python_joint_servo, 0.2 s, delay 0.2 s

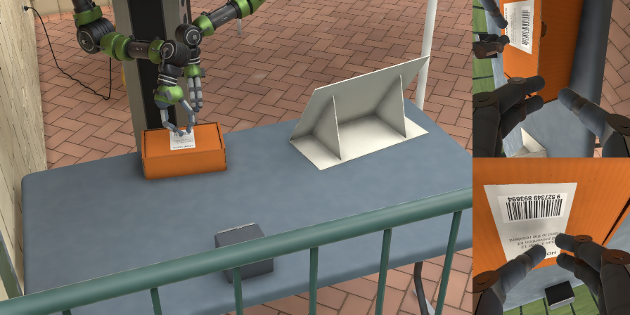R joints -62 11 88 -35 -96 -44, 396 208 854, 33 40 -86, -41 88 25, 9, tips 0 -14 146, 12 12 146, -12 12 146. L joints -50 -53 130 -11 -72 68, 239 220 848, 76 20 -62, -60 -17 -79, 14, tips 0 16 145, 12 -15 147, -12 -15 146. Torso joints 668. Base. Camera 2006 627 1876, -81 -13 -57, -12 99 -5
right.servo_j([-1.083, 0.193, 1.527, -0.619, -1.681, -0.774])
right.gripper.move(0.009)
right.move_thumb(0.000, -0.014, 0.146)
right.move_index(0.012, 0.012, 0.146)
right.move_middle(-0.012, 0.012, 0.146)
left.servo_j([-0.876, -0.930, 2.276, -0.196, -1.260, 1.191])
left.gripper.move(0.014)
left.move_thumb(0.000, 0.016, 0.145)
left.move_index(0.012, -0.015, 0.147)
left.move_middle(-0.012, -0.015, 0.146)
torso.move(0.668)
base.move(0.000, 0.000, 0.000)

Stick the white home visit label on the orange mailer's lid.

right.servo_j([-1.050, 0.157, 1.512, -0.614, -1.620, -0.771])
right.move_thumb(0.000, -0.013, 0.145)
left.servo_j([-0.869, -0.930, 2.275, -0.196, -1.257, 1.185])
